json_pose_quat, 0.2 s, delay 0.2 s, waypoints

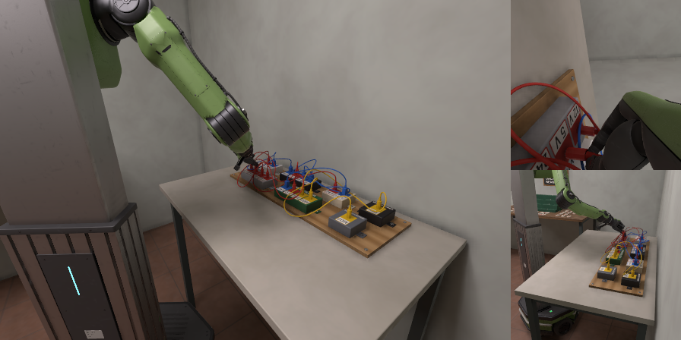R 422 -445 889, 46 -61 -65, 80 59 1, 0, tips 13 38 124, 17 52 125, 7 44 64, -10 41 57. Base. Camera -620 -447 1258, 93 0 -36, -1 -100 -2
{"arm": {"position": [0.422, -0.445, 0.889], "rotation": [0.377, 0.411, 0.809, -0.184], "gripper": 0.000, "thumb": [0.013, 0.038, 0.124], "index": [0.017, 0.052, 0.125], "middle": [0.007, 0.044, 0.064], "ring": [-0.010, 0.041, 0.057]}, "base": [0.000, 0.000, 0.000]}

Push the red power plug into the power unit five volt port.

{"arm": {"position": [0.417, -0.451, 0.880], "rotation": [0.370, 0.414, 0.810, -0.190], "gripper": 0.001, "thumb": [0.017, 0.054, 0.118], "index": [0.019, 0.035, 0.118], "middle": [0.006, 0.045, 0.063], "ring": [-0.011, 0.042, 0.057]}}
